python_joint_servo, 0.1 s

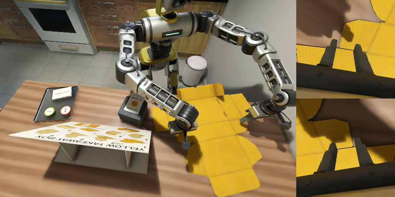R joints 95 17 -101 56 -76 82 43, 574 -109 39, -1 9 -100, -8 -99 -8, 36. L joints 98 22 -115 40 -64 83 9, 604 246 38, -4 -8 -100, -9 -99 8, 34. Torso joints 353. Base. Camera 725 -311 660, -51 15 -85, 27 96 1
right.servo_j([1.662, 0.292, -1.768, 0.979, -1.326, 1.438, 0.743])
right.gripper.move(0.036)
left.servo_j([1.710, 0.390, -1.999, 0.703, -1.111, 1.449, 0.159])
left.gripper.move(0.034)
torso.move(0.353)
base.move(0.000, 0.000, 0.000)

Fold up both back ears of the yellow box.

right.servo_j([1.639, 0.299, -1.777, 0.974, -1.346, 1.398, 0.738])
left.servo_j([1.682, 0.389, -1.994, 0.680, -1.119, 1.408, 0.137])
